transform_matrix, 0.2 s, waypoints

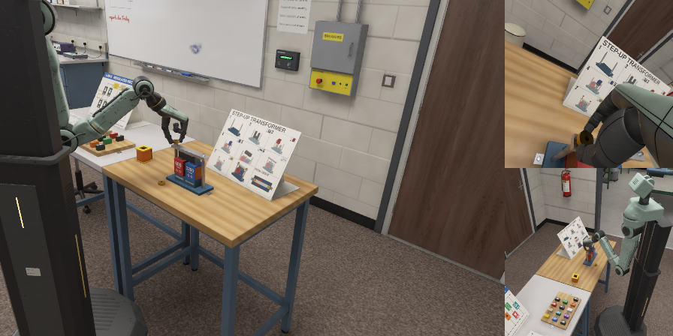R 277 -394 1060, 0 -2 -100, 50 -87 2, 11, tips 20 35 148, 21 76 150, 8 54 76, -14 51 68. Base. Camera -1127 -687 1569, 92 -2 -40, 1 -100 7
matrix: 0.867 0.499 0.003 0.277 0.499 -0.866 -0.024 -0.394 -0.010 0.022 -1.000 1.060; gripper: 0.011; thumb: 0.020 0.035 0.148; index: 0.021 0.076 0.150; middle: 0.008 0.054 0.076; ring: -0.014 0.051 0.068
base: 0.000 0.000 0.000

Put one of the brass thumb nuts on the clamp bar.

matrix: 0.865 0.502 0.001 0.277 0.502 -0.865 -0.025 -0.393 -0.011 0.022 -1.000 1.060; gripper: 0.000; thumb: 0.021 0.039 0.147; index: 0.022 0.072 0.149; middle: 0.008 0.053 0.077
